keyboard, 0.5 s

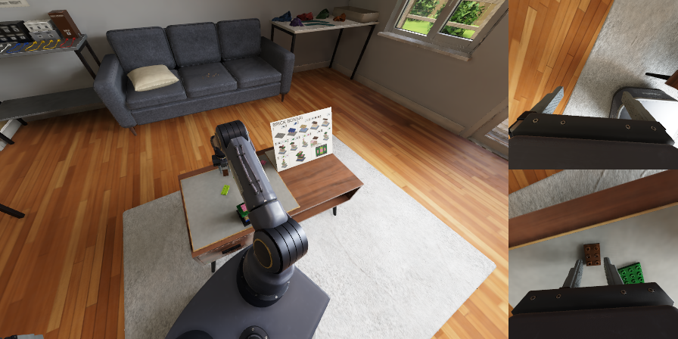R -171 777 637, 0 100 0, 97 0 24, 38. L -625 647 -108, 0 100 0, 66 0 75, 110. Base. Head -49 50. Camera 1244, 0 77 64, 100 0 0

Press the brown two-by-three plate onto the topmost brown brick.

R> f12
